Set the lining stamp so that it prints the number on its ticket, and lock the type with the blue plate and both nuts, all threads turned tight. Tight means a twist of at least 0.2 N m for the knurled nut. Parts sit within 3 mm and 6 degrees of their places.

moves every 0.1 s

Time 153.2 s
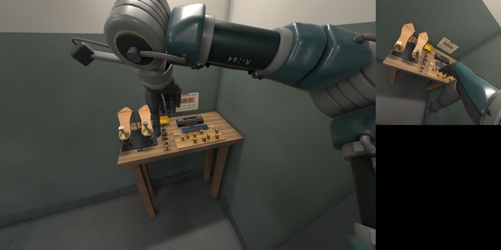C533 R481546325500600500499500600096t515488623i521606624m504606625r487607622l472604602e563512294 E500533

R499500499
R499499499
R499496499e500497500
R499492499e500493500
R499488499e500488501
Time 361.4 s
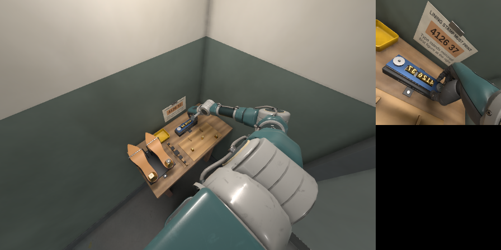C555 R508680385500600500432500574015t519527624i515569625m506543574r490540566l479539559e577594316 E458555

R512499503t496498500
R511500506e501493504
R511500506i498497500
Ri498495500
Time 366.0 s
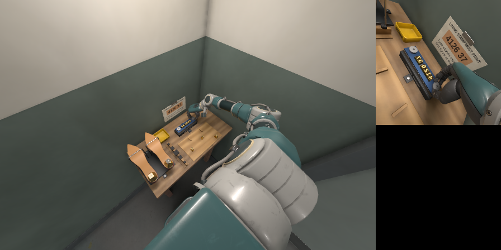C555 R508680388500600500406500534017t516531624i524563625m505563625r490540562l479539557e570596319 E458555

Rt501520493i498488496m500490496l501501498
Rt500517494i499490497m500491497r500500497l500500498
Rt500519494i499489497l500500498
R500499499500501500500t500518494i499490497m500492497r500501497l500500498
R500499499500507500500l500501498
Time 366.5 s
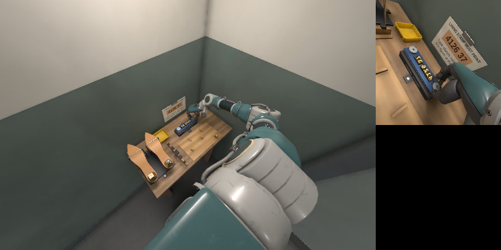C555 R508680388500600500406500534017t516530624i524562625m506563625r490541559l479540554e569596319 E458555

R500499498500512500500i498491497r500501498l500501498
R500499498500514500500
R500499499500514500500r499501499l500501499
R500499499500512500500m500490496l500501499
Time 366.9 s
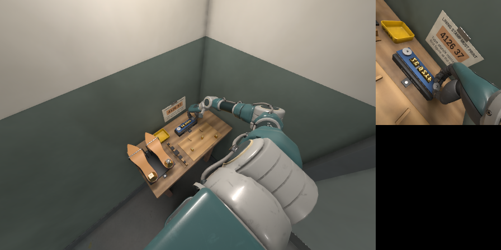C555 R508680388500600499414500550017t514531624i524561625m506564625r490542557l478541552e572593319 E458555

R500499500501510500500t503521493i498490497m500489496r500501499
R501499500501509500500t505524492i498489497m499487495r500501499
R501499500500508500500t505526490i498489496m499487494
R501499500500508500500t506525491m499486494
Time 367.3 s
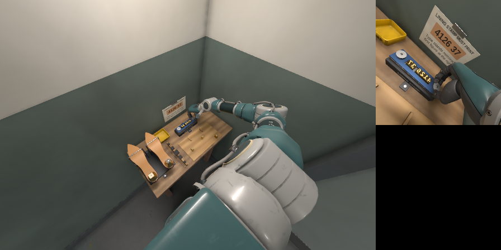C555 R508680388500600500421500561016t512531624i524560625m506564625r490543556l478542551e574592320 E458555

R501499500500509499500
R501499500500509499500t507525490
R501499500500508500500
R501499500501506500500
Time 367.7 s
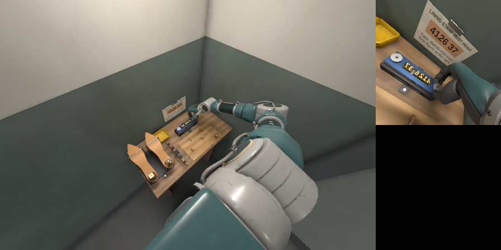C555 R508680388500600499428501570015t512531624i524559625m506564625r490543556l478542551e574591319 E458555

R502499500501505500500
Rt508525491
R502499500500503499500
R502499500500503499500
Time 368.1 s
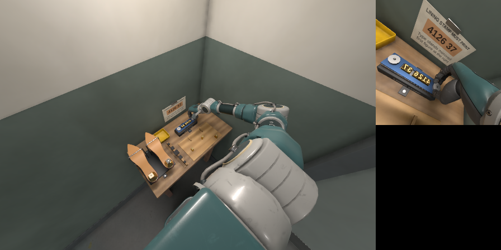C555 R508680388500600500432500573015t514531624i524560625m507564625r490543556l478542551e575591319 E458555

R501499500500504500500
R502500500500504500500
hold
R502500500501503499500
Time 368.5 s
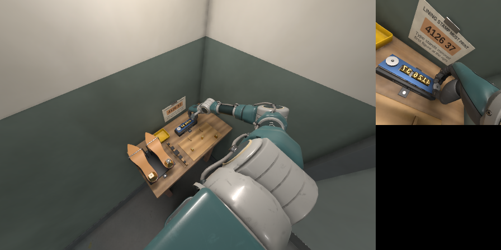C555 R508680388500600499435500576015t514532624i524560625m507564625r490543556l478542551e575592319 E458555

R502500500501504499500
R502500500500504500500e500499501
R502500500500503500500t507525491m499485493
R502500500500503500500
